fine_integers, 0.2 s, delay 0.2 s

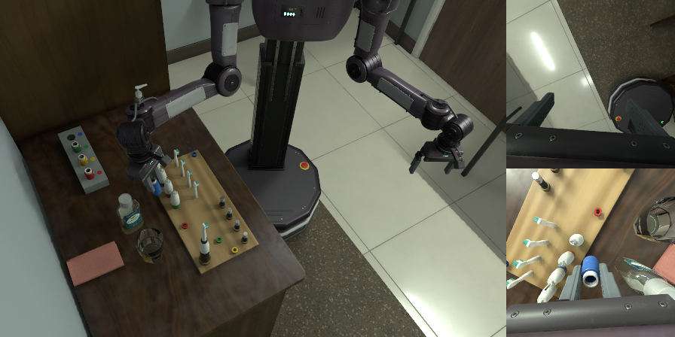R 458 -424 138, 8 15 -98, 89 -45 0, 26. L 375 457 106, 0 0 -100, 0 -100 0, 110. Base. Camera 1217 -239 1256, -59 8 -80, 4 100 7
45762,-42410,13770,-25939,-15913,-2279,2579,37528,45722,10584,31409,0,-31,11000,0,0,0

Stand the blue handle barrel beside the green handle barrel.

39678,-48080,13259,-29354,-8920,-3035,1350,37518,45733,10593,31411,0,-16,11000,-2,3,2
